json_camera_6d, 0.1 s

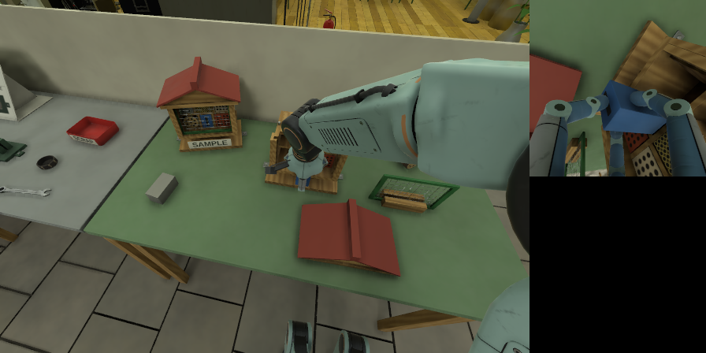R 113 -7 629, 14 33 93, 19 -93 31, 35, tips 0 -22 144, 25 13 145, -24 12 145. Base. Camera 600, 0 -62 -79
{"arm": {"position": [0.113, -0.007, 0.629], "rotation": [-0.972, -0.134, 0.193, 0.189, -0.933, 0.306], "gripper": 0.035, "thumb": [0.000, -0.022, 0.144], "index": [0.025, 0.013, 0.145], "middle": [-0.024, 0.012, 0.145]}, "base": [0.000, 0.000, 0.000]}

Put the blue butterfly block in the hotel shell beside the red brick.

{"arm": {"position": [0.114, -0.013, 0.633], "rotation": [-0.972, -0.134, 0.193, 0.189, -0.934, 0.304], "gripper": 0.020, "thumb": [0.001, -0.016, 0.142], "index": [-0.014, 0.004, 0.122], "middle": [0.012, 0.006, 0.126]}, "base": [0.000, 0.000, 0.000]}
